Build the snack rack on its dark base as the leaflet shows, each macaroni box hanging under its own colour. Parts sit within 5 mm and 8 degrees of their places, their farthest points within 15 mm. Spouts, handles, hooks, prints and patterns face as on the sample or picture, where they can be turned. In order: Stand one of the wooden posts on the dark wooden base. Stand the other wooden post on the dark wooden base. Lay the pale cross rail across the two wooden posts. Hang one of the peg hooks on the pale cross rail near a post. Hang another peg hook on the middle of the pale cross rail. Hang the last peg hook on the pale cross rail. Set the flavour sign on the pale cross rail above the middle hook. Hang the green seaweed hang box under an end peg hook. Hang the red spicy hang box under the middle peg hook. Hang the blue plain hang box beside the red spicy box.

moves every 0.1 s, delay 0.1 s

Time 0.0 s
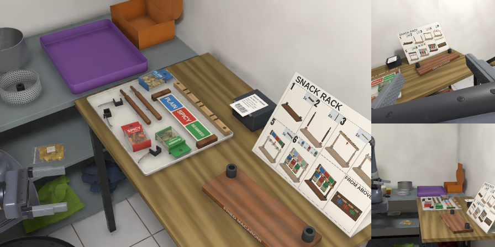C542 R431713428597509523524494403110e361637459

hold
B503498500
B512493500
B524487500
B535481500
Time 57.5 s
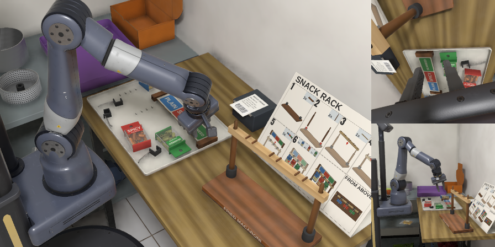C542 R509735502505592538425528440037e434638487

R467532525502493514500
R466532525502493514500
R466530523501493514500
R466531521501493514500
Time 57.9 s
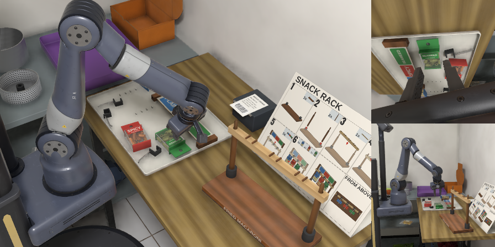C542 R495749513481590540427514433037e442640489

R467531518501494513500
R472528514500496510500
R480522510500498507500
R490511505
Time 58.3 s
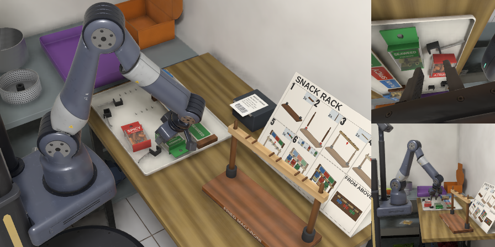C542 R481762521461584538432501427037e453645494

hold
R500500500
hold
hold
hold
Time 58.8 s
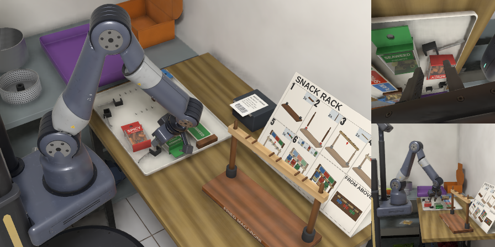C542 R479765523459583538432500426037e455646495

R500500499
R501500499
R501500499
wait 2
R495511504
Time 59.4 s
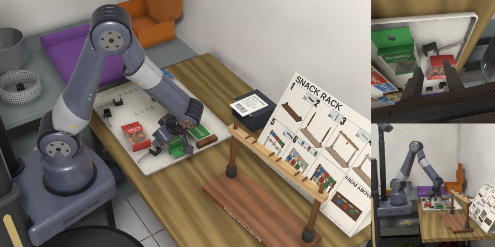C542 R479765522459583538432500426037e456646495

R491522508500499500500
R489526510
R489524509
R492519507
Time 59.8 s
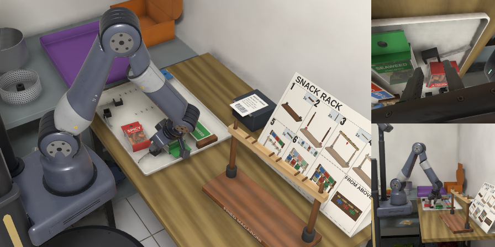C542 R475774526458583537433500426037e461649497

R494513505
R497506502
R499502500
hold
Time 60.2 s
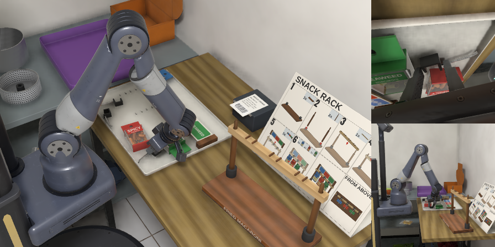C542 R473779528459583537433500426037e465652500

R499500500500500500489
hold
hold
hold
R500499499
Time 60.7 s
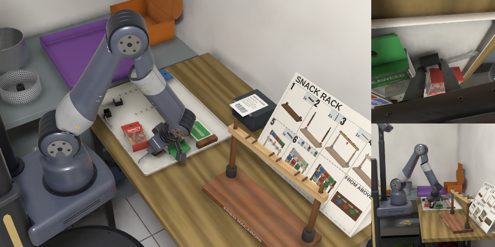C542 R473779528459583537433500426030e464652500

R500491499500500500495
R500480500
R499472500
R499470500
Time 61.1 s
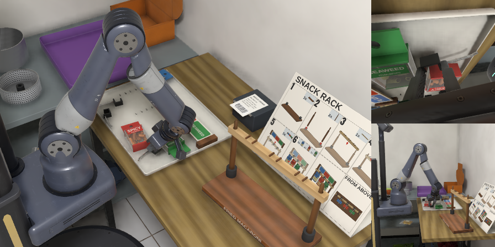C542 R473775528459583537433500426029e461650499

R499480500
hold
hold
hold
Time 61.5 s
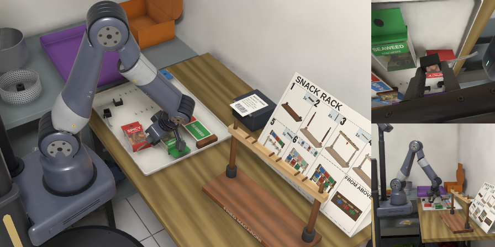C542 R473767528459583537433500426029e454645497

R505488496497500497500
R511476491495499494500
R515471486492498490500
R519472482489498488500
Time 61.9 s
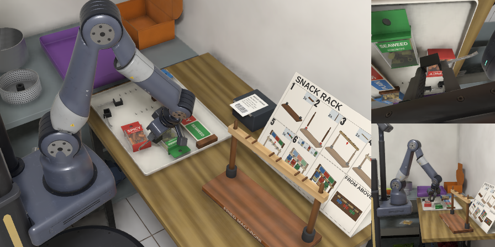C542 R476762526462586534433500425029e448643496

R521473481488499487500
R521474480488500487500
R520476479487501487500
R522476479487501487500
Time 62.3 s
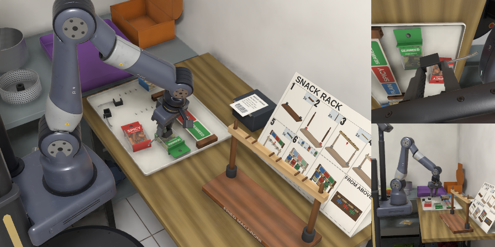C542 R484750518479596518434500425029e434638494

R522477479488502488500
R523477479488502488500
R523477479487503487500
R523477479487503487500
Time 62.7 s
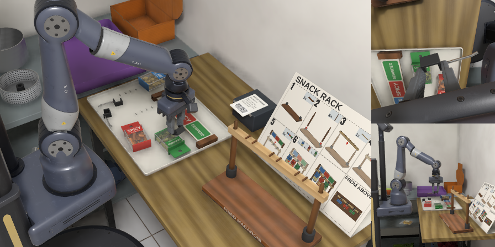C542 R494739509498600500432499426029e425636492

R524477479487504487500
R525477479488504487500
R526478480488504487500
R526479481488504488500
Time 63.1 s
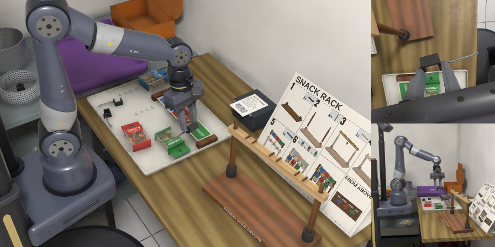C542 R505729500517597481428499431029e421635491

R527480482487504488500
R527481483487504488500
R530482484487503487500
R532484485487503487500
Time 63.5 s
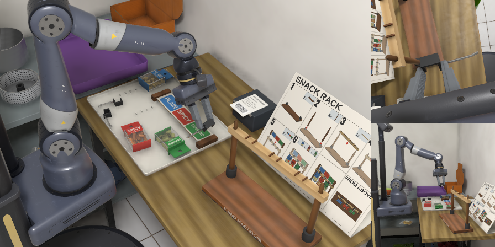C542 R516720492532587462424500435029e423636492

R533489488487503488500
R536494490487502488500
R538502493486500489500
R538510496486499490500
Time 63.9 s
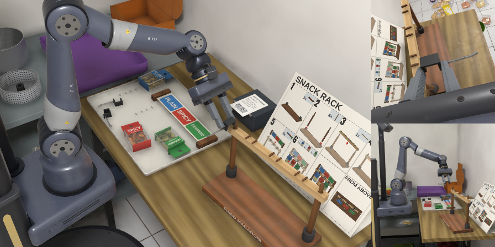C542 R531715487545571445421502438029e432637495

R531518499489499492500
R520521501493498495500
R509514501
hold
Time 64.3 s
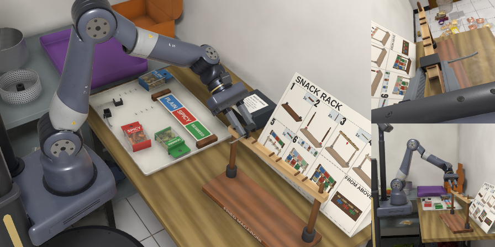C542 R544722486553556436422500437029e446642501

hold
hold
hold
hold
R499506499
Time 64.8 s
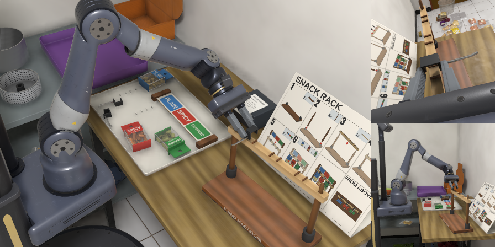C542 R545723486553555436423500436029e447643501

R499511499500501500500
R500511500
R501507501
R501503501
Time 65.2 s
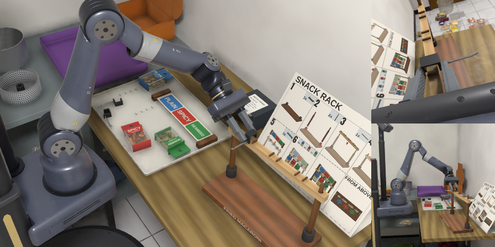C542 R545727486553555435422500437029e449644502

R501501501
R501503501
R500505500
R499508499
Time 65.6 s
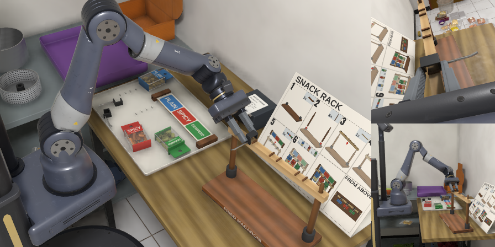C542 R546729487553555435422500437029e451645503

R498510499
R499509499
R499506499
R500503499
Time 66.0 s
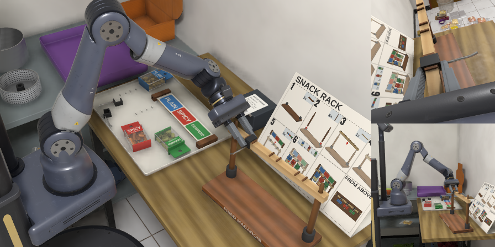C542 R545733486553555435422500437029e452646503

hold
hold
R499500500
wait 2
R499500500500500500513
hold
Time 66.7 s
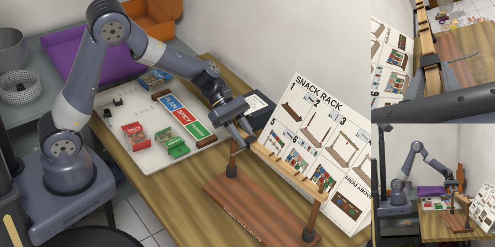C542 R545733486553555435422500437029e453646503

hold
hold
R498494502
R494483507
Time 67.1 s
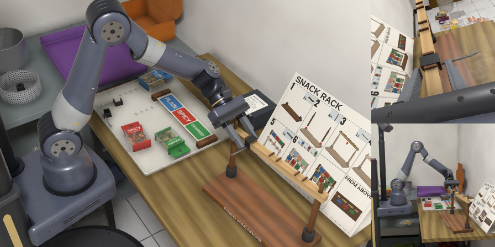C542 R545733486553555435422500437042e453646503

R491473509501500500500
R492466507504501499500
R493466505509502498500
R492470505514502499500
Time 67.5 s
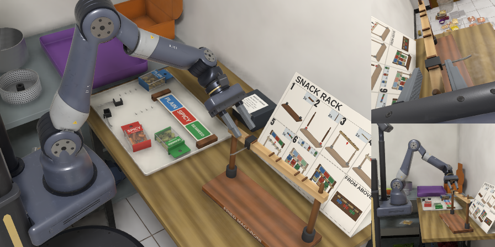C542 R542723490553556436422502437042e446642502

R489478508517500500510
R486489513518499502500
R483499519518498504500
R481506524517497505500
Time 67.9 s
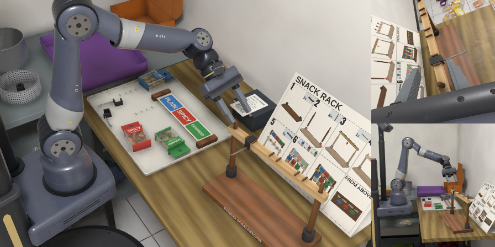C542 R538714494552570451422516440052e434638497

R479511528517496506500
R477515530517496506500
R476517532517496507500
R474519534516495508500
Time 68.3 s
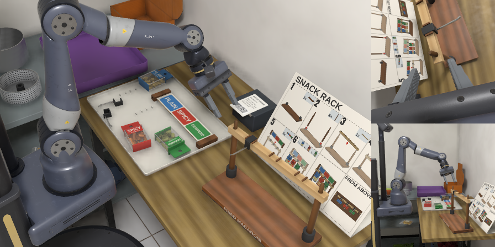C542 R529718505548584473423525442052e427636494

R473519536516495508500
R470520538516496508500
R468521538516496509500
R466520538516496510500
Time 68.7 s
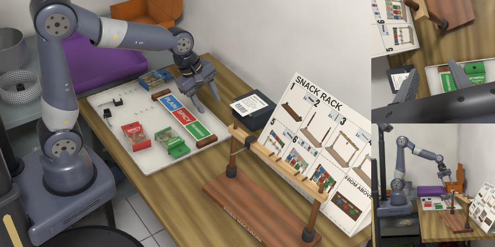C542 R517726521539592497424531443052e423636494

R464520539516497510500
R463520537515498510500
R462520537515498511500
R460519536515499512500
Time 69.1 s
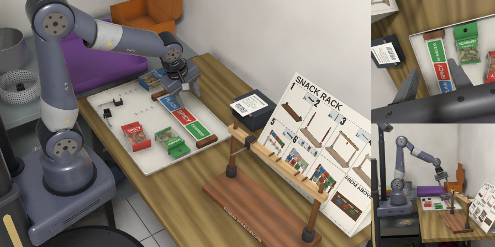C542 R502735538525595520421532447052e422636494

R458518534514499512500
R457517533513500512500
R457516531512501513500
R456516529511501513500
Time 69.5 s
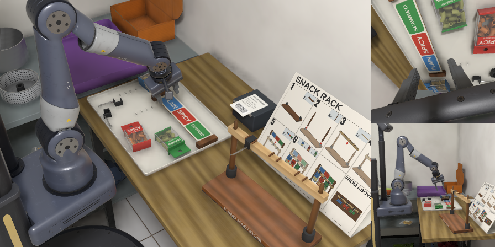C542 R484743553509591540417529453052e423636495

R454516528511502514500
R454516527510503514500
R454517526509503514500
R453518525508503514500
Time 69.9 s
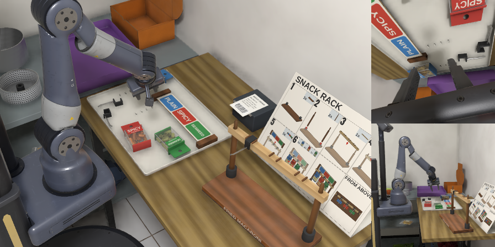C542 R465750566494584554410519460052e425636499

R455520525506504513500
R458522525504504512500
R466523524503503510500
R478522521502501506500
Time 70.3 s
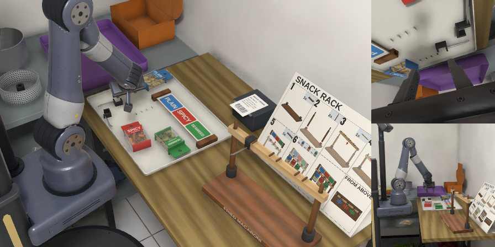C542 R446758577482577562406505467052e430639510

R488517514
R495508505
hold
R500499499
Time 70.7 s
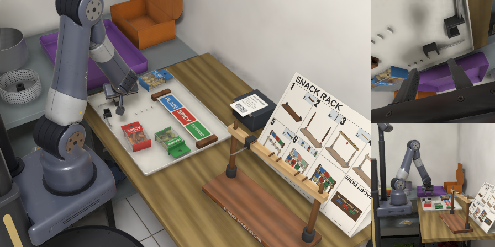C542 R439766583479575563405500468052e433643520

hold
R499504503500499500500
R497512509500497501500
R496518514500496501500
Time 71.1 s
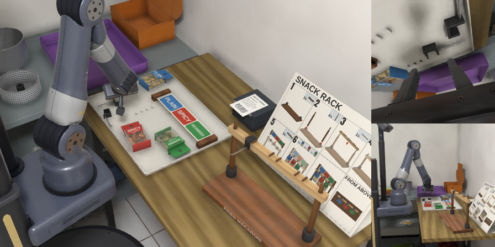C542 R439767584478575563406500466052e434644521

R496520514500497500500
R495518512
R496515510
R497512508
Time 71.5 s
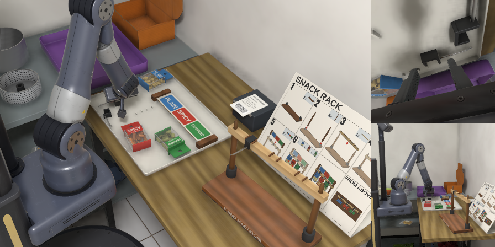C542 R437775590475575562407500463052e438650532

R498510506
R499507505
hold
hold
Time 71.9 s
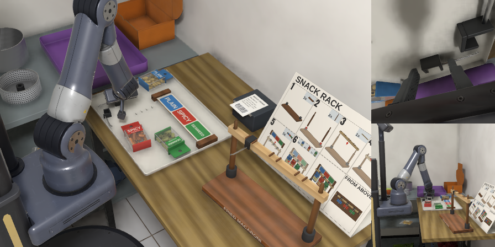C542 R436779593475575562407500463052e439654537

R499499499500500500473
hold
hold
hold
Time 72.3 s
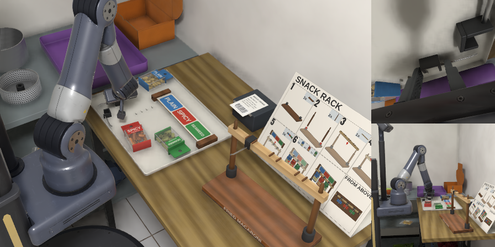C542 R436779593475575562407500463035e439654537

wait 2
R500499499
R500494499500500500495
R501489499
R500482499
